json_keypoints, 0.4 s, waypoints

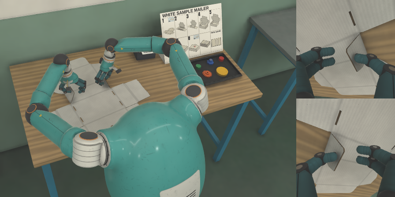R 572 -93 863, 0 21 -98, -47 86 19, 36, tips 0 -25 129, 12 28 130, -12 28 130. L 574 73 863, -1 -20 -98, 47 86 -18, 36, tips 0 25 129, 12 -28 130, -12 -28 130. Base. Camera -516 472 2123, 52 -42 -75, -54 -83 10
{"right": {"points": [572.9, -117.7, 980.1, 585.4, -116.7, 857.5, 559.4, -68.5, 868.0], "thumb": [0.0, -24.8, 128.7], "index": [11.5, 28.0, 130.4], "middle": [-11.5, 28.0, 130.4]}, "left": {"points": [574.9, 97.0, 980.7, 586.9, 96.6, 858.1, 560.4, 48.5, 868.4], "thumb": [0.0, 25.1, 129.0], "index": [11.5, -27.9, 130.4], "middle": [-11.5, -27.9, 130.4]}, "base": [0.0, 0.0, 0.000]}

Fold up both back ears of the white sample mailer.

{"right": {"points": [565.0, -105.0, 962.4, 586.2, -92.0, 841.2, 543.1, -51.0, 853.2], "thumb": [0.0, -30.1, 131.5], "index": [11.5, 28.4, 130.5], "middle": [-11.5, 28.4, 130.5]}, "left": {"points": [566.9, 84.3, 962.1, 588.1, 72.0, 840.7, 544.3, 31.1, 852.6], "thumb": [0.0, 30.4, 130.3], "index": [11.5, -28.3, 130.5], "middle": [-11.5, -28.3, 130.5]}, "base": [0.2, -0.3, 0.000]}
